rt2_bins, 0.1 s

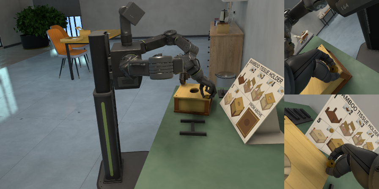R 454 -257 109, 0 0 -100, 96 -27 0, 22, tips 10 23 104, 19 57 105, 5 57 105, -8 36 47, -18 35 43. L 378 -22 110, 0 1 -100, 51 86 1, 22, tips 15 -21 105, 19 -54 105, 5 -55 105, -8 -36 47, -18 -35 42. Base. Camera 111 -1396 592, 1 93 -37, 100 -3 -6

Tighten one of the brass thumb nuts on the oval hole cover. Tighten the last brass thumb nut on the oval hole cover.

0 128 128 128 128 128 161 155 129 126 128 128 129 128 128 129 128 128 128 129 128 127 129 128 128 128 128 128 161 151 127 129 128 128 125 128 128 126 128 128 128 129 128 128 130 128 128 128
